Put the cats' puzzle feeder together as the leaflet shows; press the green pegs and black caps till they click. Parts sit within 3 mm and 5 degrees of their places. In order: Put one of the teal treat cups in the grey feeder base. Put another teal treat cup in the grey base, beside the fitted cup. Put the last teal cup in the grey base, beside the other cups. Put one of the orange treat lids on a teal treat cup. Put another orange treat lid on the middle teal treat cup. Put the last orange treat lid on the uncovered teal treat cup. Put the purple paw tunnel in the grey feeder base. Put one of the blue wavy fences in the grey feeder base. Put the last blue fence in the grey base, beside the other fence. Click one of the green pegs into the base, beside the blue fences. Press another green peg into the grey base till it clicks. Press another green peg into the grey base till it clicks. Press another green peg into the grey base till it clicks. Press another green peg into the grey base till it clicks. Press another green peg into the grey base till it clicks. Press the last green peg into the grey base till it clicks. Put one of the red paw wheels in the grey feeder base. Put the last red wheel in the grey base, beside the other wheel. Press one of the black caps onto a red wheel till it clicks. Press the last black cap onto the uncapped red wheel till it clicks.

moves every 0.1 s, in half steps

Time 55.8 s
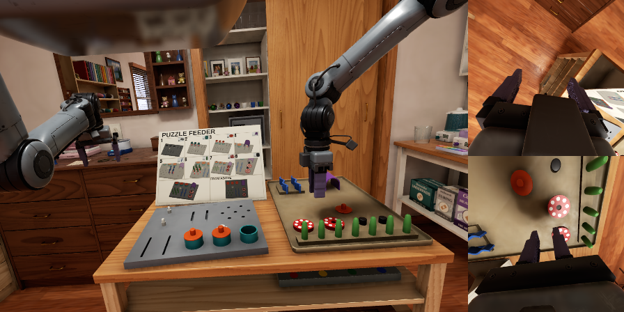C513 R556568403500600500502500400028e603451374 L373544451489595528593499538094e394520351

R602502537
R599508536502502499500
R579526530502502499500
R554546519
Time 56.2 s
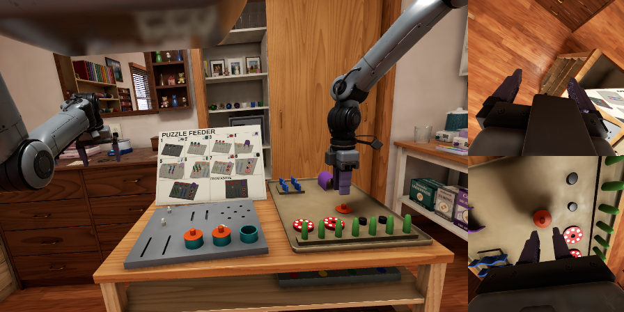C513 R575572410500600500500500400028e606449367 L373544451489595528593499538094e394520351

R526548511
R508536504
R500518500
hold
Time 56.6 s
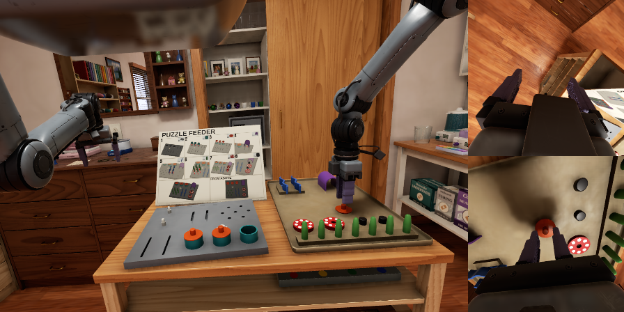C513 R577579411500600500500500400028e604452370 L373544451489595528593500538094e394520351

hold
R500516500e494500514
R501530502e488510523
R499528504
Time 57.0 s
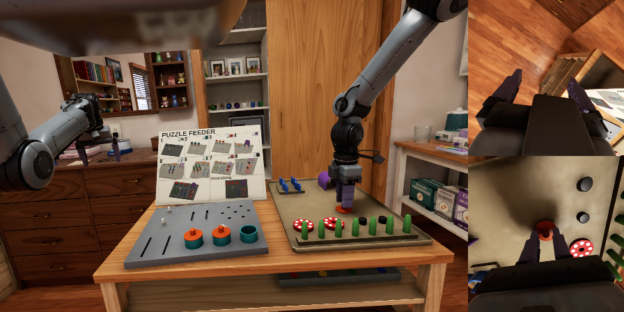C513 R577583412500600500500500400028e603453373 L373544451489595528593500538094e394520351

R500524500
R500514500
hold
hold
R500500500500500500479
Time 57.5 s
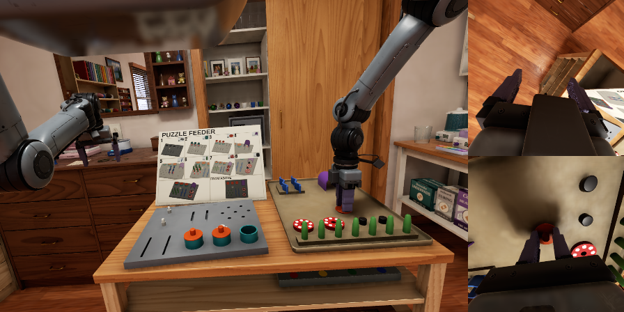C513 R577585412500600500500500400028e602455374 L373544451489595528593500538094e394520351

hold
hold
hold
hold
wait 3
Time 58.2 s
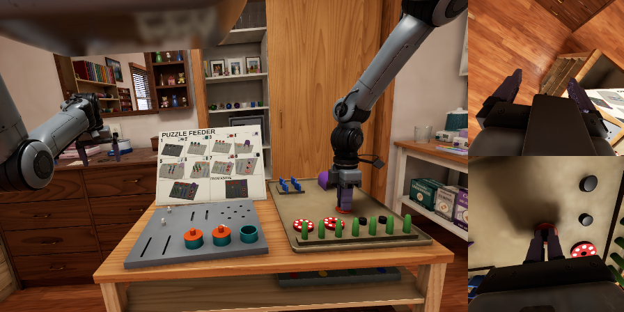C513 R577586411500600500500500400012e602455375 L373544451489595528593500538094e394520351

R500482500
R497462499
R490442495
R474432489
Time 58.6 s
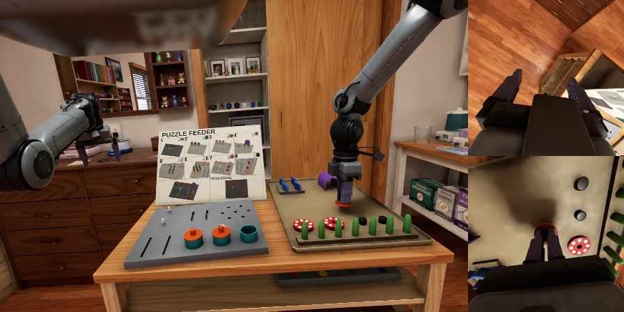C513 R576578411500600500500500400012e604452370 L373544451489595528593499538094e394520351

R444448476
R417474463498498501500
R403492457498496501500
R401498458500496500500e481512540
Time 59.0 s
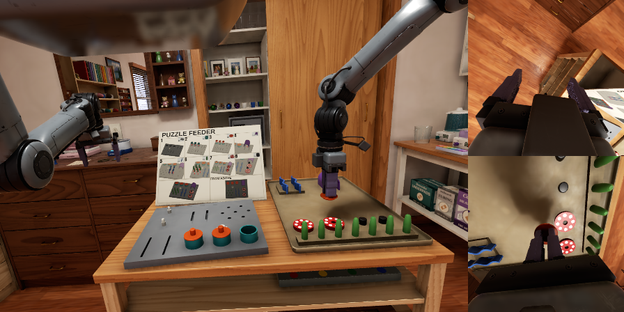C513 R560570404500600500501500400012e605451370 L373544451489595528593500538094e394520351

R401500458
R403500457500498500500
R402500455498496501500
R401500458
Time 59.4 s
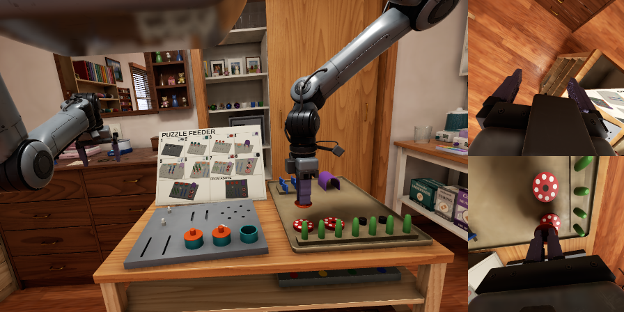C513 R539570394500600500503500400012e598456381 L373544451489595528593500538094e394520351

R403500457500498500500e440536569
R403500457500498500500e429536573
R403500459500496500500e417542570
R405500458e407548563
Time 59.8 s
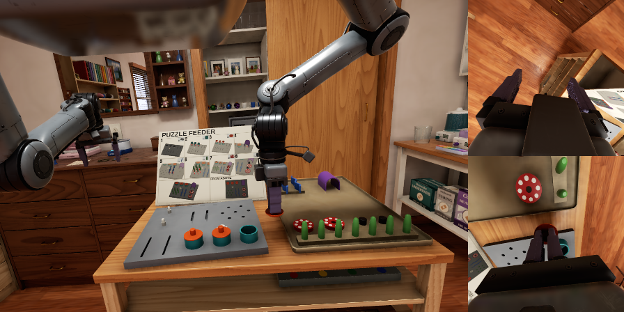C513 R517570385500600500505500400012e582465397 L373544451489595528593500538094e394520351

R415504462500498500500e409546552
R430510470e419540536
R459518482e451528517
R485524492
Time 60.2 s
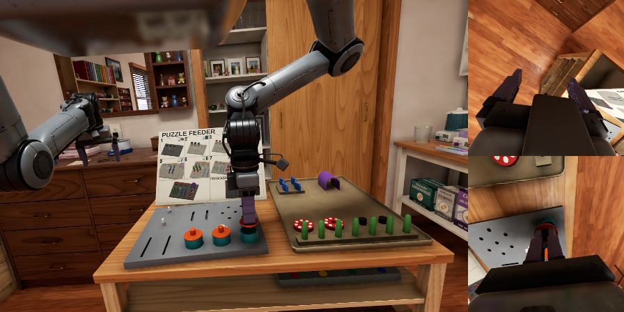C513 R502572379500600500506500400012e565473405 L373544451489595528593500538094e394520351

R499518498
hold
hold
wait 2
R500502500
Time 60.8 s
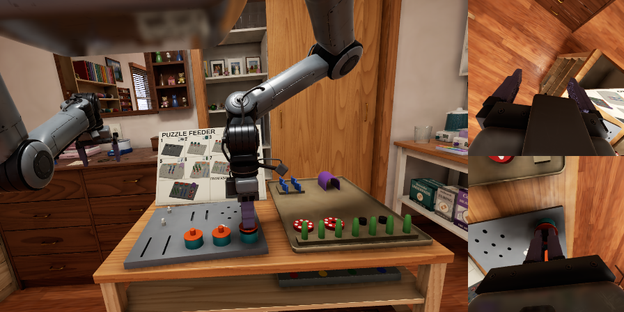C513 R502575378500600500506500400012e565475404 L373544451489595528593500538094e394520351

R500504500
R500508500
R500510500
R500510500
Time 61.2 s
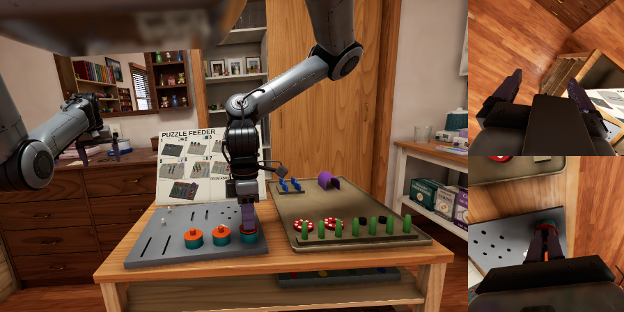C513 R502576378500600500506500400012e565475404 L373544451489595528593500538094e394520351

R500508500
hold
hold
R500502500500500500510
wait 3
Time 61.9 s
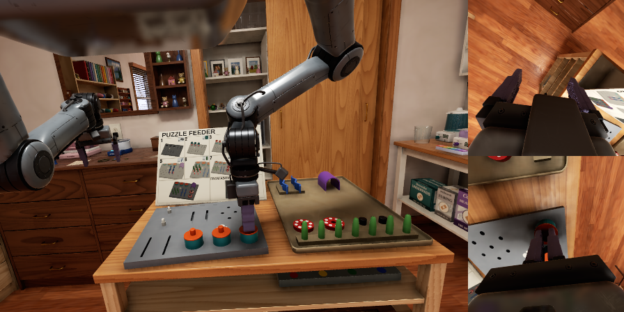C513 R502577378500600500506500400012e565476404 L373544451489595528593500538094e394520351

hold
hold
hold
hold
R500482500
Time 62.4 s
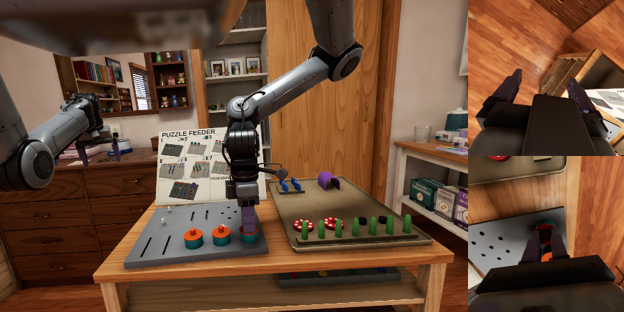C513 R502577378500600500506500400022e565476404 L373544451489595528593500538094e394520351

R503464503
R516454518500498500500
R530454530500496500500
R536472535500484500500
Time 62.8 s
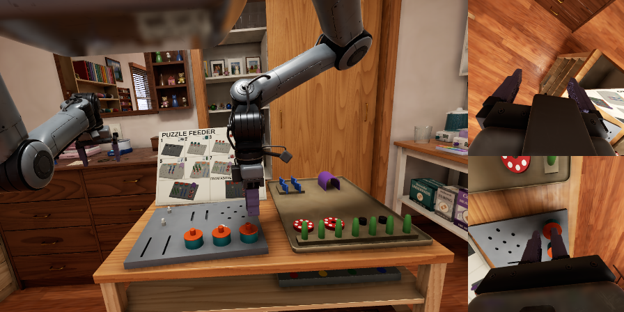C513 R505568382500600500508500400022e570469404 L373544451489595528593499538094e394520351

R536492535500472500540
R546500546500468500540
R560500559500466500540e550458474
R567500565500466500540
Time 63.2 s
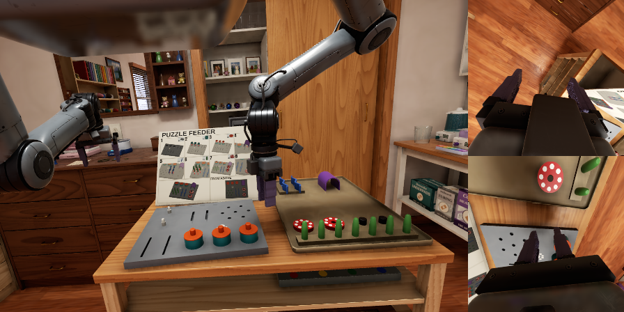C513 R517567394500600500534500406039e581461399 L373544451489595528593499538094e394520351

R565500566500466500540
R566500563500466500500
R565500566500466500500
R567500565500466500500
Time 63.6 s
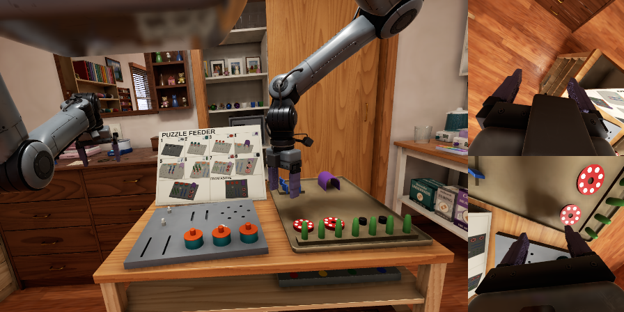C513 R532567408500600499557500418072e589455393 L373544451489595528593499538094e394520351

R565500566502466499500
R564500564502466499500e512480490
R564498564500466500500e508482493
R567498565500466500500e505484496
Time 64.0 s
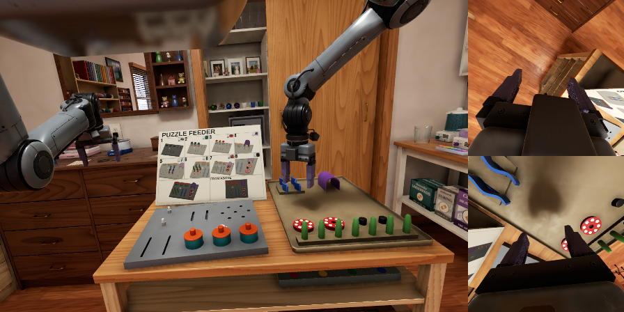C513 R546567423500600500576500435072e593450390 L373544451489595528593499538094e394520351

R566500563500468500500
R565500566500468500500
R565500566502466499500
R565500566502466499500e494504506
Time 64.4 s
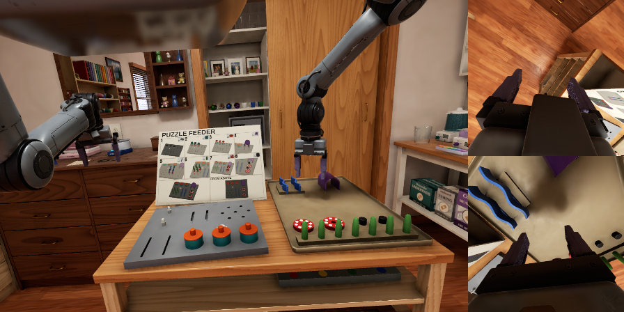C513 R561567437500600500590500457072e592448391 L373544451489595528593500538094e394520351

R566500563500466500500e489506512
R564500564500466500500
R565500566502466499500
R565500566502466499500
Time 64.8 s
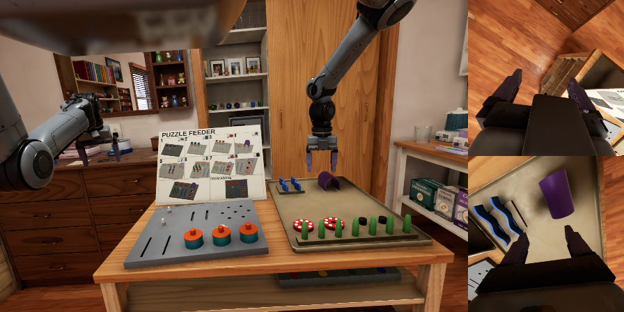C513 R576567452499600500598501482072e589450395 L373544451489595528593500538094e394520351

R563500562499468498500
R549504550499474498500e467524527
R534510533502482499500
R519520515502490499500
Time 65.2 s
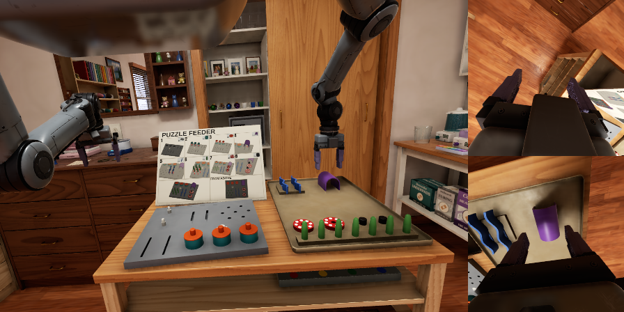C513 R585569461500600500600500499072e582454401 L373544451489595528593500538094e394520351

R509524508
R503518501
R500506500
hold
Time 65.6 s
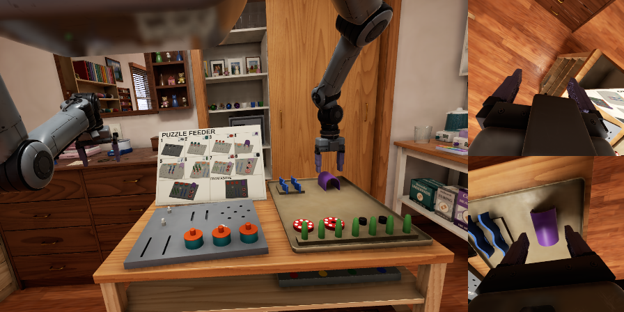C513 R586572462500600500600500500072e580456402 L373544451489595528593500538094e394520351

hold
R499516503
R499532503
R498548501
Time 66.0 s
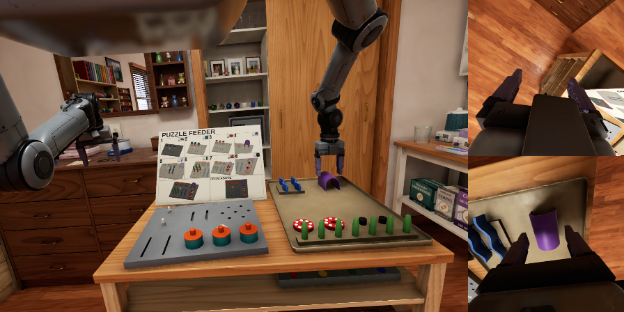C513 R586576462500600500600500500072e578459403 L373544451489595528593500538094e394520351

R500552500500502500500
R500544500
R500530500500500500500
R500514500
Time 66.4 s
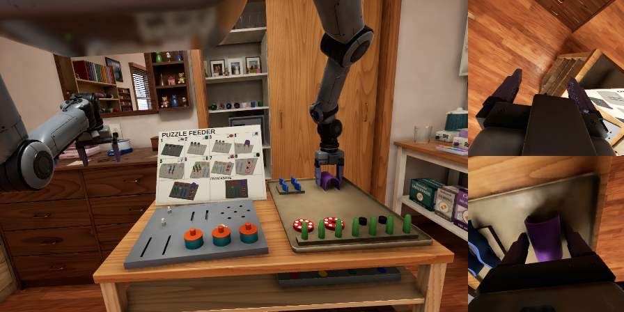C513 R586585462500600500600500499072e571467404 L373544451489595528593500538094e394520351

R500504500
R501500502
R500500500500500500475
hold
hold
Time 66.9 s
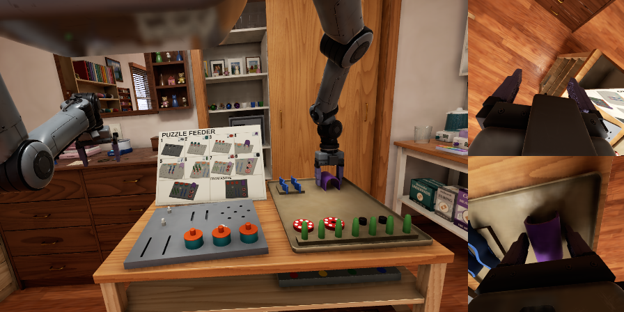C513 R586585462500600500600500499072e571468404 L373544451489595528593500538094e394520351

hold
hold
hold
hold
hold
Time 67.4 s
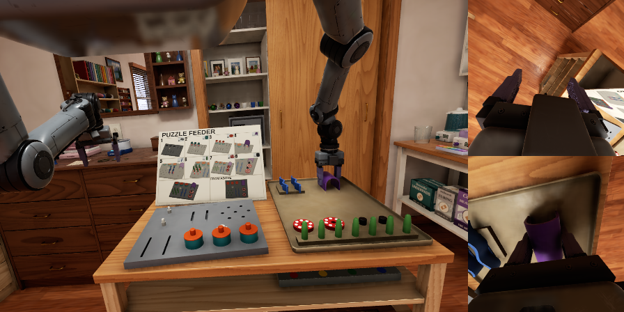C513 R586585462500600500600500499055e571468404 L373544451489595528593500538094e394520351

R501482502
R500462500500500500490
R500438500
R489426493
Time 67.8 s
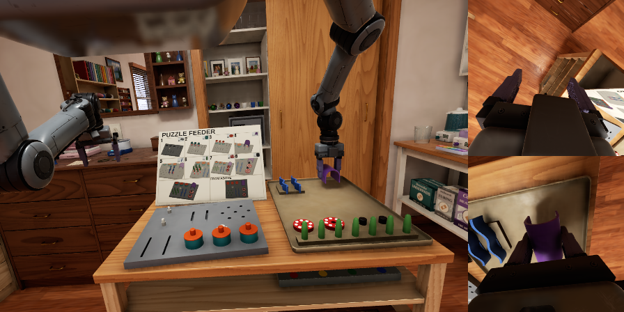C513 R585575462500600500600500499055e576461403 L373544451489595528593499538094e394520351

R461434477
R433454460
R417478449498498501500
R410494447e518486484
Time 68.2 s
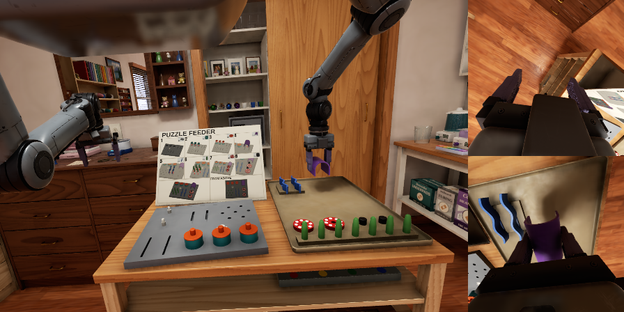C513 R570566453500600500600500500055e586451397 L373544451489595528593499538094e394520351

R407500445e508492493
R407500445500498500500e503496497
R410500447e497502503
R410500447e492508507
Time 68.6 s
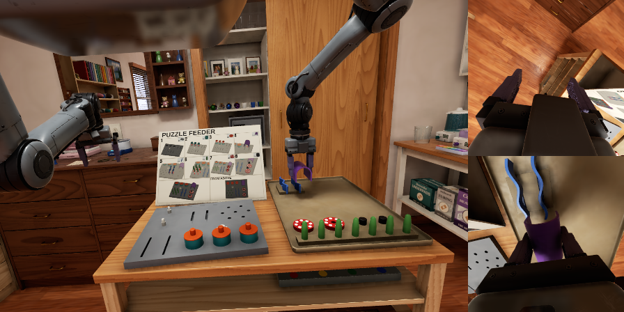C513 R550566441501600500600499501055e587450396 L373544451489595528593500538094e394520351

R407500445e485510513
R407500445501498502500e482508516
R407502445
R409500445498498501500
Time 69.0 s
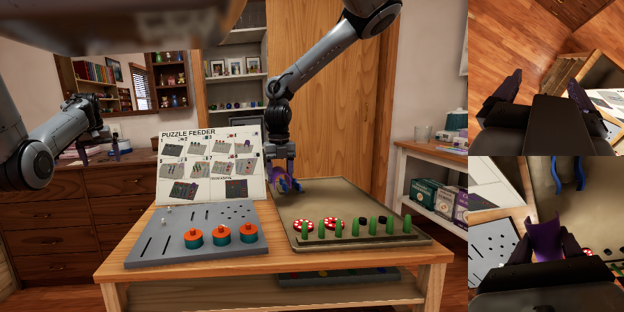C513 R529567429500600501600500502055e583453400 L373544451489595528593500538094e394520351

R408500447
R408500447
R409500445500498500500
R409500445e438516536
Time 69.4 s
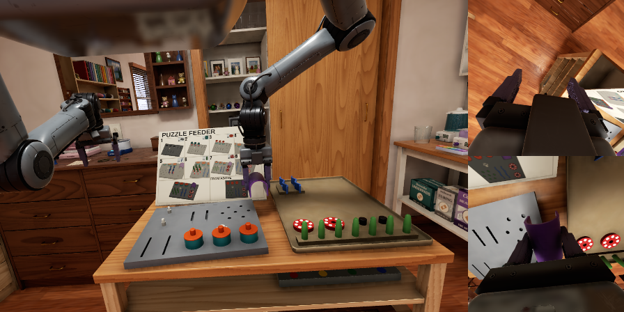C513 R509566416500600500600500503055e573458406 L373544451489595528593500538094e394520351

R409500445
R408500447500498500500
R408500447
R407500445
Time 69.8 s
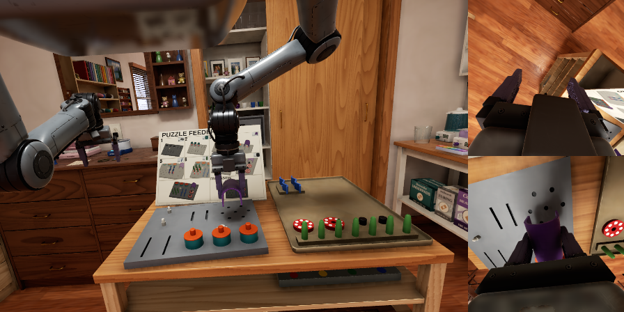C513 R489566405500600500600500504055e556463414 L373544451489595528593500538094e394520351

R408500447498498501500
R409500445
R409498445500498500500e398522509
R409500445e392514504
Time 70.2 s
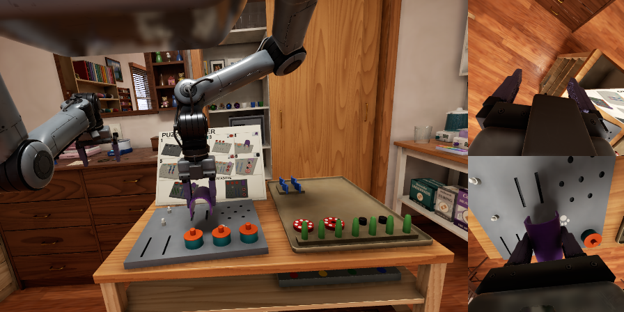C513 R468566392500600500600500505055e535469417 L373544451489596528593500538094e394520351

R408500447e385500500
R408500447e386500492
R410508448500498500500e395512480
R419520450
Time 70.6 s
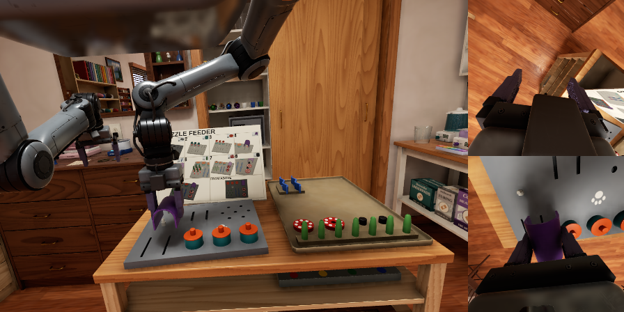C513 R448568381500600500600500506055e510470414 L373544451489596528593500538094e394520351

R442540464
R469558482
R490554495e495538478
R497536499e506530486
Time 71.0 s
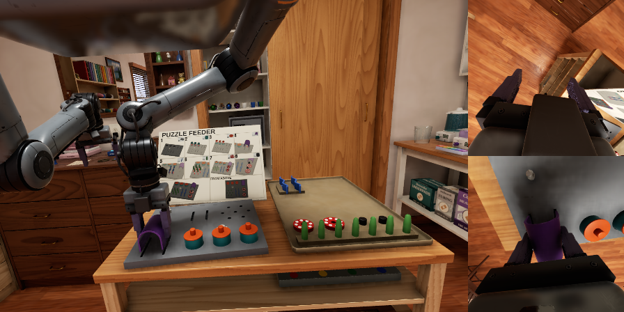C513 R442579377500600500600500506055e501478408 L373544451489595528593500538094e394520351

R500518500
hold
hold
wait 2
R500502500
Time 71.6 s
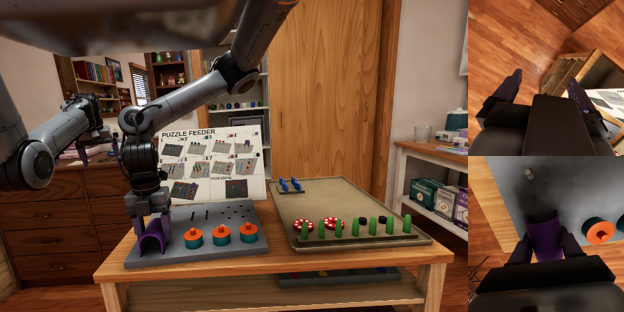C513 R442580377500600500600500506055e502480407 L373544451489595528593500538094e394520351

R500506500
R500508500
R500510500
R500510500
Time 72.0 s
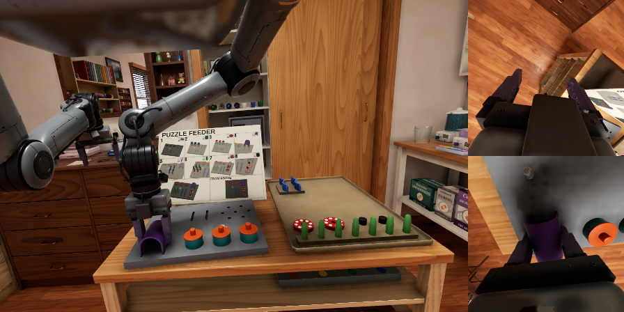C513 R442582377500600500600500506055e502481407 L373544451489595528593500538094e394520351

R500510500
R500508500
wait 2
R500502500500500500510
R500502500500500500509
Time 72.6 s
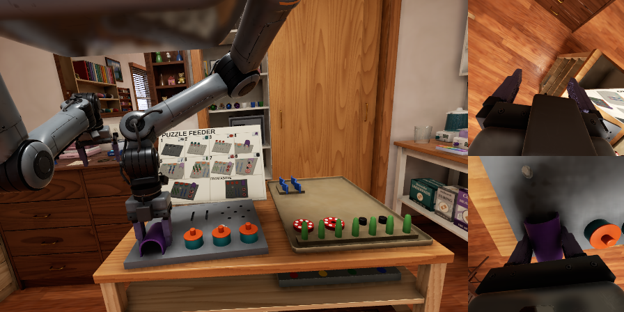C513 R442583377500600500600500506055e501482406 L373544451489595528593500538094e394520351

hold
hold
hold
hold
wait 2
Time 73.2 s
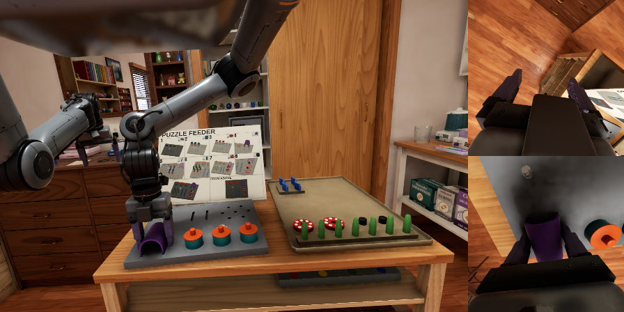C513 R442584377500600500600500506064e501482406 L373544451489595528593500538094e394520351

R500482500
R503460501
R511442509
R527434521
